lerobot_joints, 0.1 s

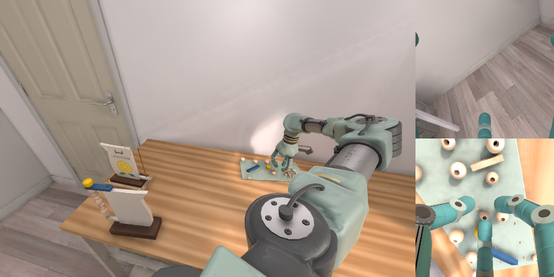R joints 76 114 -101 75 125 -81 -90, 94 -761 833, 0 0 -100, 32 95 -1, 25, tips 0 -21 147, 18 10 147, -18 10 147. L joints 4 70 62 133 -138 106 -95, 379 486 1234, 97 4 -25, 6 -100 4, 142, tips 0 82 147, 71 -41 147, -71 -41 147. Torso joints 317. Base. Head -56 33. Camera 71 -75 1372, 47 -70 -54, -83 -56 0
{"right_j1.pos": 75.7, "right_j2.pos": 114.0, "right_j3.pos": -101.1, "right_j4.pos": 74.7, "right_j5.pos": 125.5, "right_j6.pos": -81.0, "right_j7.pos": -90.4, "right_grip.pos": 18, "right_thumb_x.pos": 0.0, "right_thumb_y.pos": -21.0, "right_thumb_z.pos": 146.6, "right_index_x.pos": 17.7, "right_index_y.pos": 10.5, "right_index_z.pos": 146.6, "right_middle_x.pos": -17.7, "right_middle_y.pos": 10.5, "right_middle_z.pos": 146.6, "left_j1.pos": 4.1, "left_j2.pos": 70.4, "left_j3.pos": 61.8, "left_j4.pos": 133.2, "left_j5.pos": -137.7, "left_j6.pos": 106.1, "left_j7.pos": -94.9, "left_grip.pos": 100, "left_thumb_x.pos": 0.0, "left_thumb_y.pos": 82.0, "left_thumb_z.pos": 146.6, "left_index_x.pos": 71.1, "left_index_y.pos": -41.0, "left_index_z.pos": 146.5, "left_middle_x.pos": -71.1, "left_middle_y.pos": -41.0, "left_middle_z.pos": 146.5, "t1.pos": 317.1, "forward.pos": 0.0, "left.pos": 0.0, "turn_left.pos": 0.0, "pan.pos": -56.0, "tilt.pos": 32.9}

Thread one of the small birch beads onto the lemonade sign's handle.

{"right_j1.pos": 74.8, "right_j2.pos": 114.2, "right_j3.pos": -99.7, "right_j4.pos": 76.9, "right_j5.pos": 125.0, "right_j6.pos": -81.3, "right_j7.pos": -88.3, "right_grip.pos": 18, "right_thumb_x.pos": 0.0, "right_thumb_y.pos": -20.7, "right_thumb_z.pos": 146.2, "right_index_x.pos": 18.5, "right_index_y.pos": 10.2, "right_index_z.pos": 146.1, "right_middle_x.pos": -18.5, "right_middle_y.pos": 10.2, "right_middle_z.pos": 146.1, "left_j1.pos": 4.0, "left_j2.pos": 70.4, "left_j3.pos": 61.8, "left_j4.pos": 133.2, "left_j5.pos": -137.7, "left_j6.pos": 106.1, "left_j7.pos": -94.9, "left_grip.pos": 100, "left_thumb_x.pos": 0.0, "left_thumb_y.pos": 82.0, "left_thumb_z.pos": 146.6, "left_index_x.pos": 71.1, "left_index_y.pos": -41.1, "left_index_z.pos": 146.5, "left_middle_x.pos": -71.1, "left_middle_y.pos": -41.0, "left_middle_z.pos": 146.5, "t1.pos": 317.1, "forward.pos": 0.0, "left.pos": -0.1, "turn_left.pos": 0.0, "pan.pos": -56.0, "tilt.pos": 32.9}
